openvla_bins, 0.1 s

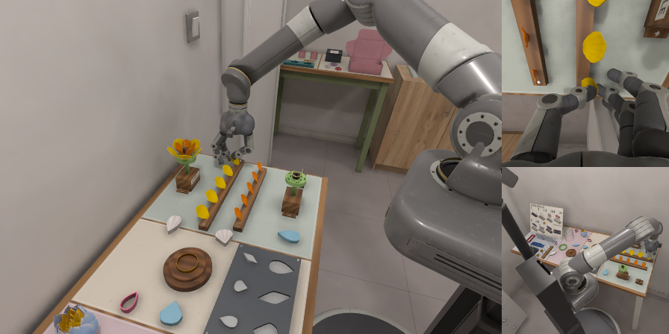R -49 -36 1027, -5 82 57, -96 -19 20, 0, tips 0 8 164, 30 46 178, 0 25 177, -30 47 178. Camera 602, 5 -82 -57

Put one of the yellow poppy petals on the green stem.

128 128 128 128 128 128 0 128 128 128 128 128 128 128 128 128 128 128 128
